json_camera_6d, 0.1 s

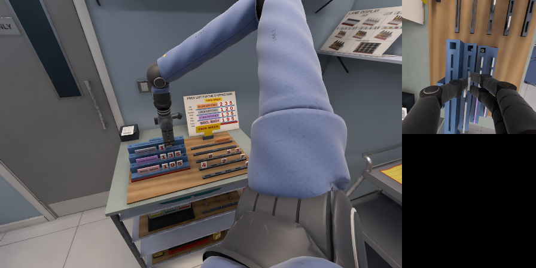R -177 35 827, -4 75 66, 32 64 -70, 0, tips 0 -12 176, 15 11 177, -15 10 178. Base. Head -51 33. Camera 1516, 0 -83 -55
{"arm": {"position": [-0.177, 0.035, 0.827], "rotation": [0.946, -0.186, 0.266, 0.322, 0.636, -0.702], "gripper": 0.000, "thumb": [0.000, -0.012, 0.176], "index": [0.015, 0.011, 0.177], "middle": [-0.015, 0.010, 0.178]}, "base": [0.000, 0.000, 0.000], "head": [-0.897, 0.582]}

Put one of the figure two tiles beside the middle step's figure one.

{"arm": {"position": [-0.177, 0.039, 0.837], "rotation": [0.946, -0.180, 0.269, 0.321, 0.643, -0.696], "gripper": 0.000, "thumb": [0.000, -0.002, 0.172], "index": [0.015, 0.002, 0.174], "middle": [-0.015, 0.001, 0.174]}, "base": [0.000, 0.000, 0.000], "head": [-0.897, 0.582]}
